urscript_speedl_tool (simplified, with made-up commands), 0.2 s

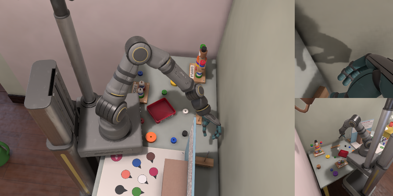R 268 1099 549, -15 83 -54, 97 1 -26, 24, tips 13 21 104, 18 57 105, 3 57 105. Base. Camera 1961, -1 83 56, 100 1 0

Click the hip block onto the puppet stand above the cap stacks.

speedl(in_tool([-0.092, 0.005, 0.131, 0.01, -0.02, 0.02]), a=5)
rq_move(179)
set_thumb([0.000, 0.000, 0.000])
set_index([0.000, 0.000, 0.000])
set_middle([0.000, 0.000, 0.000])
set_base([0.000, 0.000, 0.00])
